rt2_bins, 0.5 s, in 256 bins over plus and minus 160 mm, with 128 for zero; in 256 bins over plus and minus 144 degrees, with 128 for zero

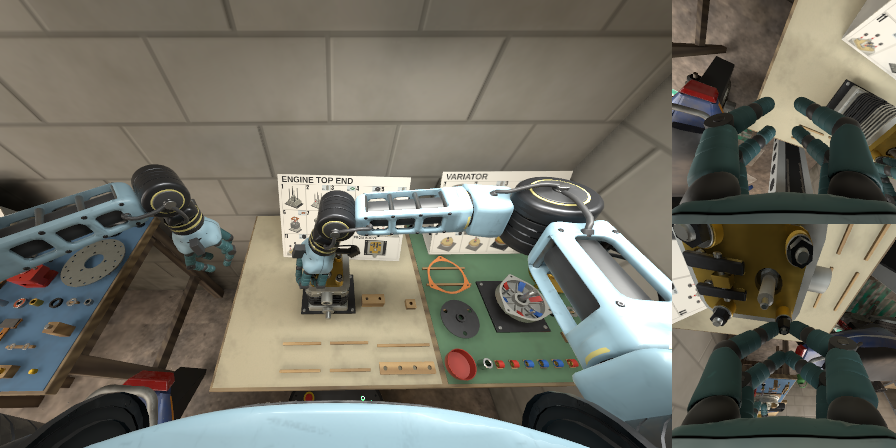R 365 72 1024, -6 33 -94, -98 -19 0, 7, tips 18 -11 130, 19 12 131, -19 7 128, -19 -5 128. L 398 287 1051, -1 0 -100, 43 -90 0, 19, tips 19 18 131, 19 -17 131, -19 -17 131, -19 17 131. Base. Head 0 52. Camera 129 2 1527, 62 0 -79, 0 -100 0

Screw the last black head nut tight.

0 138 124 128 128 128 86 255 128 123 131 128 135 132 128 132 130 128 123 131 128 128 128 128 128 128 210 128 128 128 128 128 128 128 128 128 128 128 128 128 128 128 128 128
